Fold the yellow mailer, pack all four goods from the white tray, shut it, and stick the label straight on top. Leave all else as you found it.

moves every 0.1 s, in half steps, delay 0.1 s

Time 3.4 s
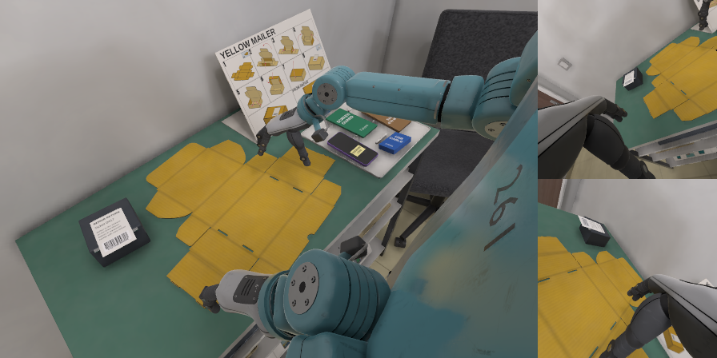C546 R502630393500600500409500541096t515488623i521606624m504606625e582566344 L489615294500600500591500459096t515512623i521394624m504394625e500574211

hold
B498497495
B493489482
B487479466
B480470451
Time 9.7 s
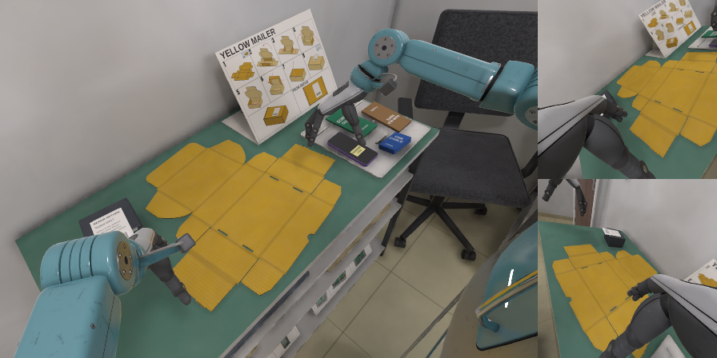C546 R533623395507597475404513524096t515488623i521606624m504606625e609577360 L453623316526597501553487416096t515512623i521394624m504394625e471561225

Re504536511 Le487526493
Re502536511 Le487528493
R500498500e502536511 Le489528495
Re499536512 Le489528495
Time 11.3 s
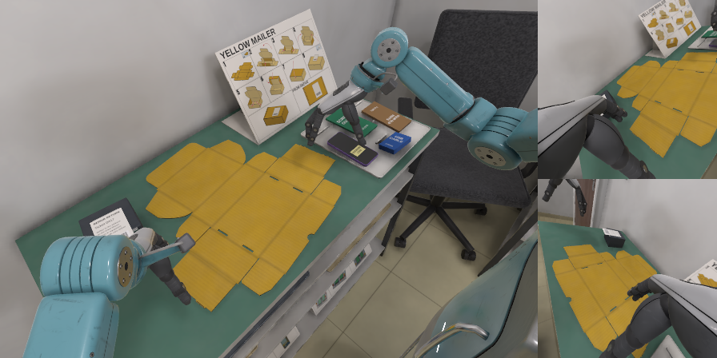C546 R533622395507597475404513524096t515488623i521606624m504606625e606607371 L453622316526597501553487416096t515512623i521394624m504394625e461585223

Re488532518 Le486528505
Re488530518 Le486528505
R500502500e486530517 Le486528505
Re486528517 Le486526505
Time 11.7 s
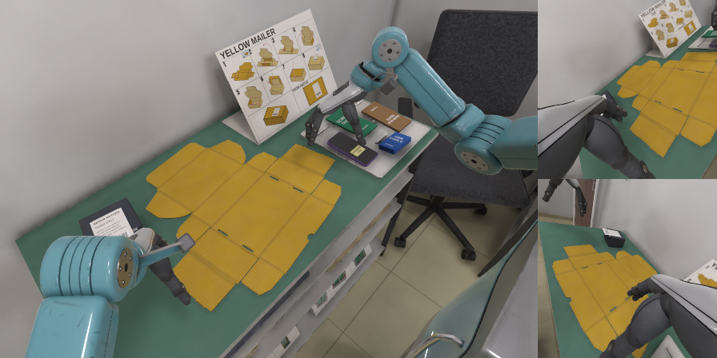C546 R533622395507597475404513524096t515488623i521606624m504606625e604612374 L453622316526597501553487416096t515512623i521394624m504394625e458589224

Re488524516 Le488522506
Re489518514 L500502500e490520506
Re489516510 Le493518504
Re491514510 Le493514504
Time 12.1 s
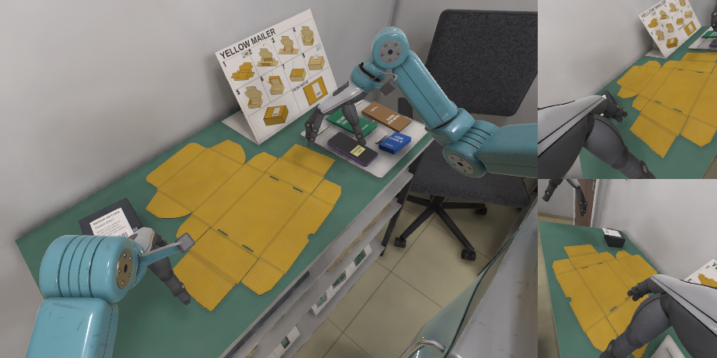C546 R533622395507597475404513524096t515488623i521606624m504606625e601619378 L453623316526597501553486416096t515512623i521394624m504394625e456595225

Re492512508 Le493512504
hold
R500502500e495508505 Le497508503
Re497508505 L500502500
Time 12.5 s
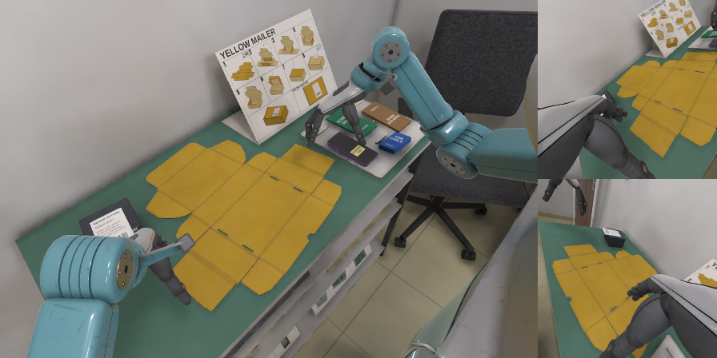C546 R533622395507597475404513524096t515488623i521606624m504606625e600621379 L453622316526597501553486416096t515512623i521394624m504394625e455597226

hold
hold
R500500500 L500500500
hold
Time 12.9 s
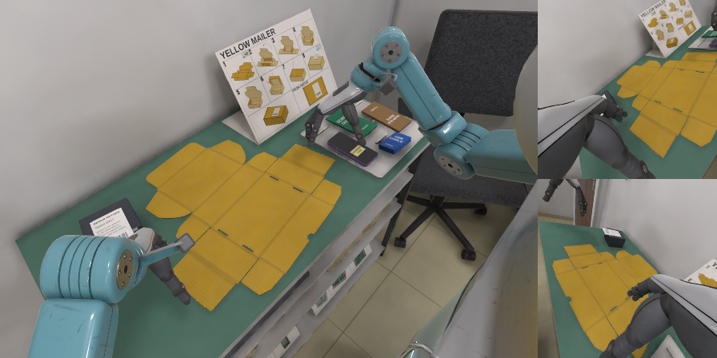C546 R533623395507597475404513524096t515488623i521606624m504606625e600621380 L453623316526597501553487416096t515512623i521394624m504394625e454598226

hold
E503499
E520494
E550485
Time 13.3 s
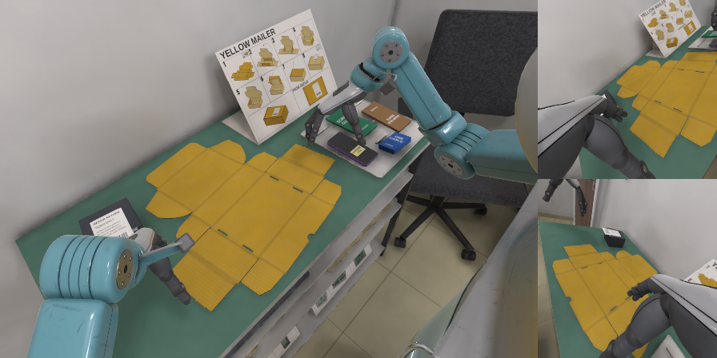C546 R533623395507597475404513524096t515488623i521606624m504606625e600621380 L453623316526597501553486416096t515512623i521394624m504394625e454598226

E583475
E608468
E617465
E608468
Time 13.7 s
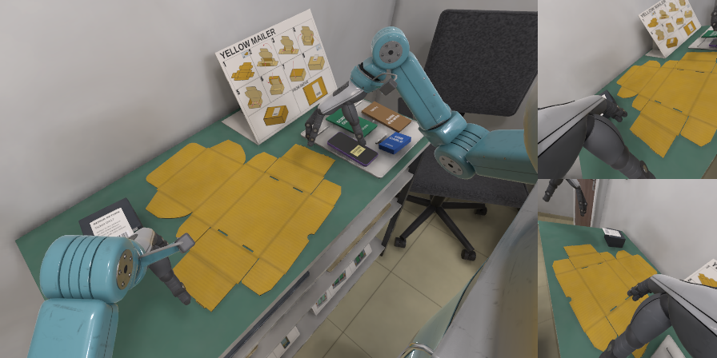C546 R533623395507597475404513524096t515488623i521606624m504606625e600621380 L453623316526597501553486416096t515512623i521394624m504394625e454598226

E582476
E548486
hold
hold
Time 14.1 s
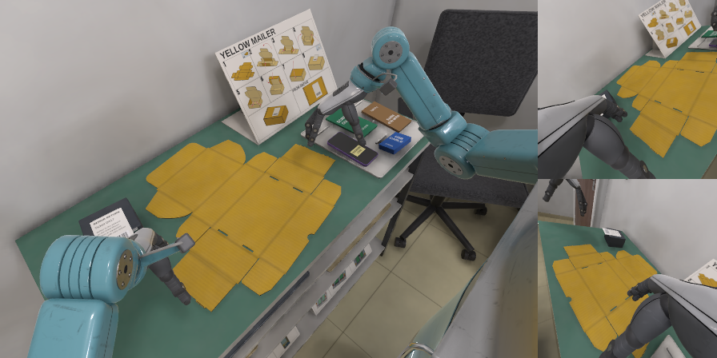C546 R533623395507597475404513524096t515488623i521606624m504606625e600621380 L453623316526597501553486416096t515512623i521394624m504394625e454598226

hold
hold
hold
hold
R477526541e512478521 L489538537
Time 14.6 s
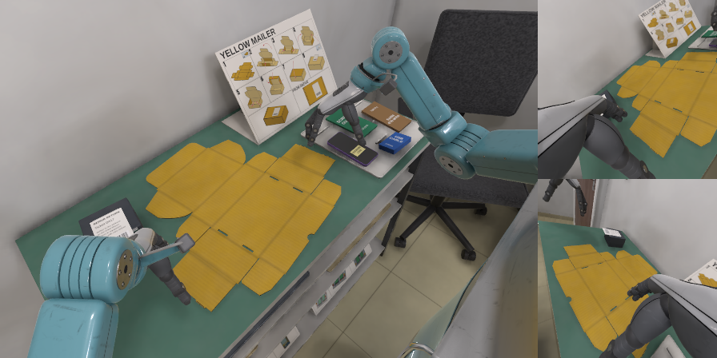C546 R533623395507597475404513524096t515488623i521606624m504606625e600621380 L453623316526597501553486416096t515512623i521394624m504394625e454598226

R456552580e507462531 L479576574
R450568599e483466522 L477600585
R452572595 L478606577
R455576585 L480610565
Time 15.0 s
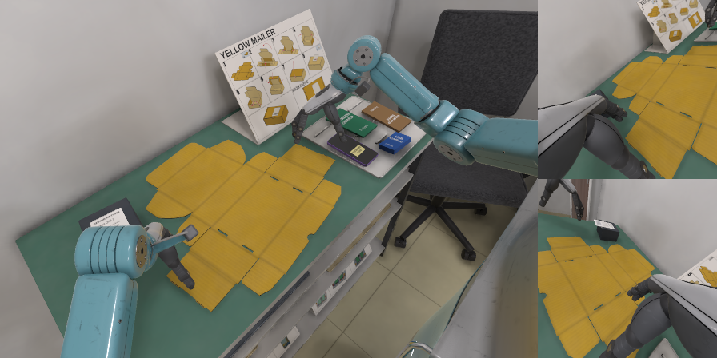C546 R524634411508596474404514524096t515488623i521606624m504606625e599615384 L449639330527596500553485416096t515512623i521394624m504394625e456604236

R456582577 L483606559
R467570560 L489568537
R477548541 L496526512
R483536532 L500502500
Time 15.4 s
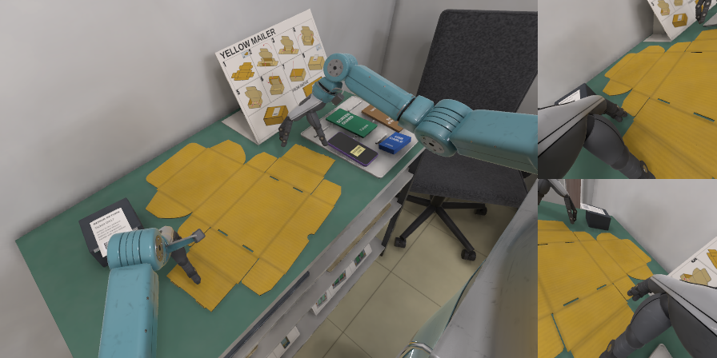C546 R516650427508596474404514524096t515488623i521606624m504606625e585607385 L446656340527596500553486416096t515512623i521394624m504394625e461612248

R483536532
R484536529
R489522515
R496506505
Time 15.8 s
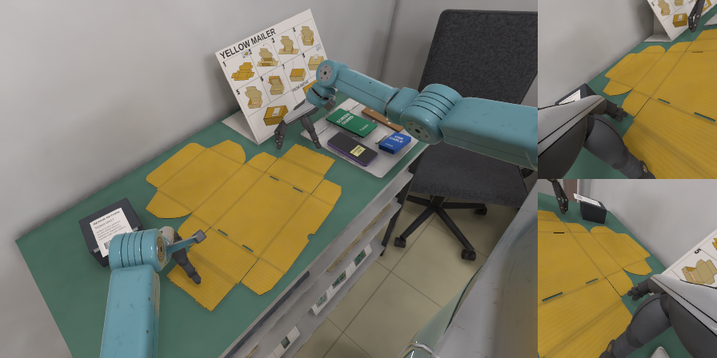C546 R513656432507596474404514524096t515488623i521606624m504606625e577600385 L446656340526597501553486416096t515512623i521394624m504394625e461612248

hold
hold
hold
hold
hold
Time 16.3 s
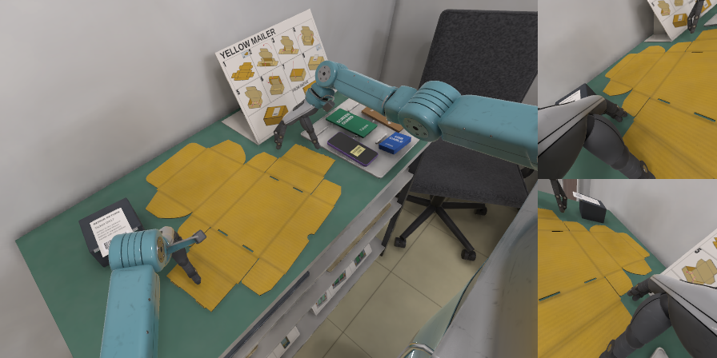C546 R513656432507597475404513524096t515488623i521606624m504606625e576598385 L446656340526597501553486416096t515512623i521394624m504394625e461612248

L498498501
hold
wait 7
Le506508501
Le517526507
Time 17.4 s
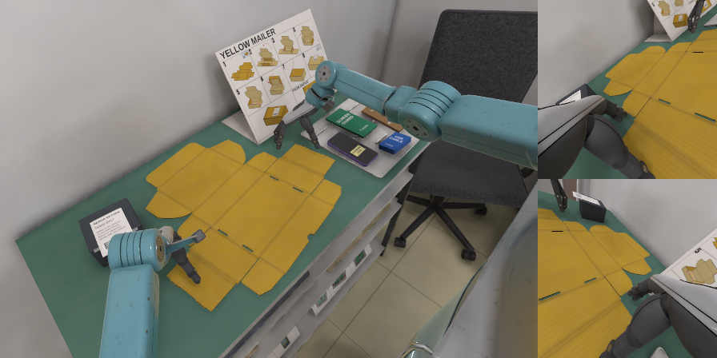C546 R513656432507597475404513524096t515488623i521606624m504606625e576598385 L446656340526597501553486416096t515512623i521394624m504394625e461612248

Le528540512
Le533542516
Le537542521
Le539540524
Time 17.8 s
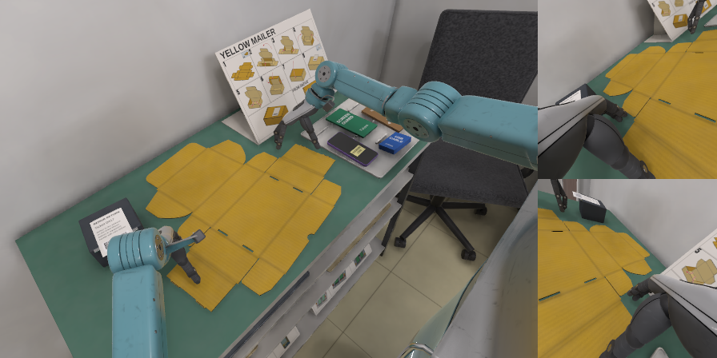C546 R513656432507597475404513524096t515488623i521606624m504606625e576598385 L446656340526596501553486416096t515512623i521394624m504394625e468621251

Le541536527
Le542532529
Le536524526
hold
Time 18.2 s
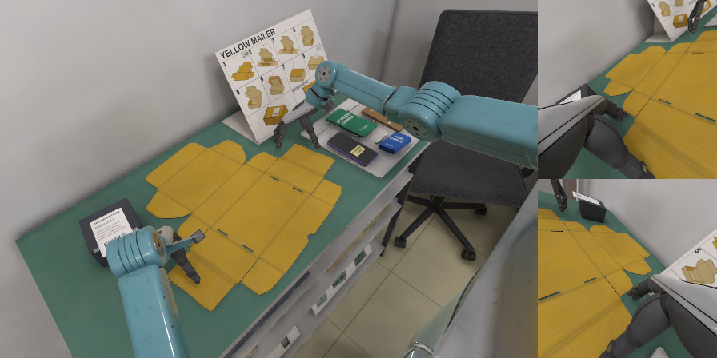C546 R513656432507597475404513524096t515488623i521606624m504606625e576598385 L446656340526596501553487416096t515512623i521394624m504394625e476628257

L500500500
hold
hold
hold
R500514500 L501512502
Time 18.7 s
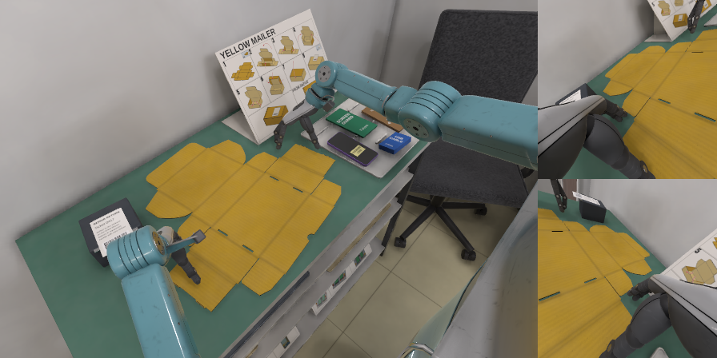C546 R513656432507597475404513524096t515488623i521606624m504606625e576598385 L446656340526597501553486416096t515512623i521394624m504394625e477628257

R500526497 L503526500
R499532496 L504534502
R501530494 L507530503
R504516488 L516518501
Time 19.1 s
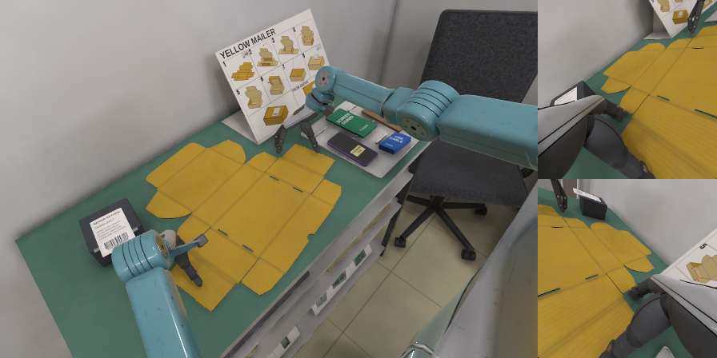C546 R513662432507596475404513524096t515488623i521606624m504606625e573597384 L446661340526597501553486416096t515512623i521394624m504394625e478630257

R507508478 L524506500
R510508476499502498500 L524506496
R513508476 L515506487499502498500
R521508468498502497500 L516506471498506497500
